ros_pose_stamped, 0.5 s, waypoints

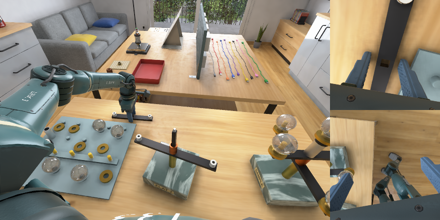R 330 -441 371, -1 -1 -100, -78 -62 1, 110. L 536 456 14, 0 0 -100, -93 -37 0, 45. Base. Head 28 42. Camera 103 39 577, 66 35 -67, 47 -88 0
right_pose: {position: {x: 0.3300, y: -0.4406, z: 0.3708}, orientation: {x: 0.900, y: -0.436, z: -0.004, w: 0.006}}
right_gripper: {position: 0.1100}
left_pose: {position: {x: 0.5365, y: 0.4556, z: 0.0135}, orientation: {x: -0.829, y: 0.560, z: 0.003, w: 0.000}}
left_gripper: {position: 0.0447}
base: {forward: 0.0000, left: 0.0000, turn_left: 0.000}
head: {pan: 0.488, tilt: 0.735}

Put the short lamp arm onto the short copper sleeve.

left_pose: {position: {x: 0.5365, y: 0.4556, z: 0.0139}, orientation: {x: -0.829, y: 0.560, z: 0.003, w: 0.000}}
left_gripper: {position: 0.0225}
base: {forward: 0.0001, left: -0.0001, turn_left: 0.000}
